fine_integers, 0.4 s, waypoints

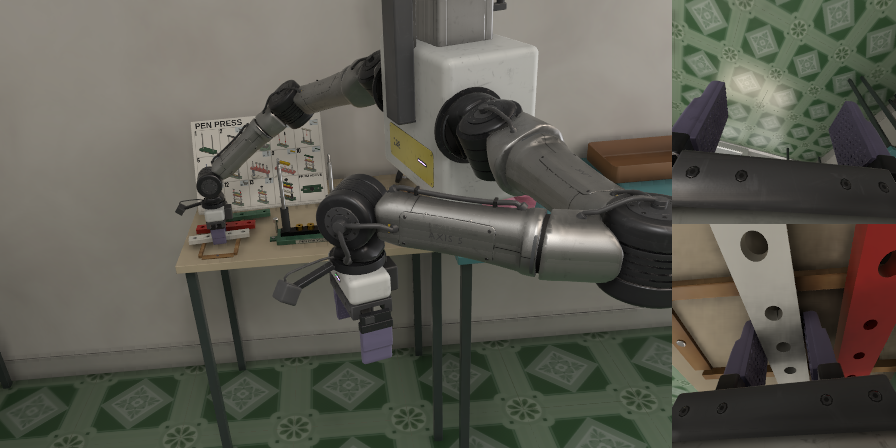R 435 -631 776, 0 0 -100, -17 -99 0, 35. L 340 420 1120, 0 0 -100, 0 -100 0, 94. Base. Camera 545 1091 1628, -23 -86 -45, -95 30 -8
43521,-63101,77647,-31294,2637,5,3510,34027,41972,111974,31414,7,0,9400,0,0,0

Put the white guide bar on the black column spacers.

43523,-63099,78448,-31301,2643,-8,10,34027,41978,111979,31415,9,1,9400,-7,-1,2
